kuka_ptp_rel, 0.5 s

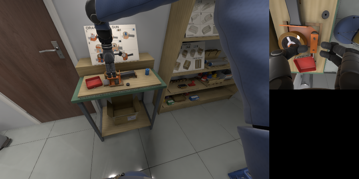R joints 126 2 -109 94 -70 34 -14, 692 187 108, 0 1 -100, -96 -27 0, 36, tips 0 -30 159, 15 28 160, -15 28 160. Torso joints 447. Base. Camera 140 2 451, 75 3 -66, 4 -100 0

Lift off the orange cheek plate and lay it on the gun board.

PTP_REL {A1 -1.39, A2 -0.12, A3 -0.35, A4 0.52, A5 0.73, A6 -1.51, A7 0.24}
GRIP(35.6)
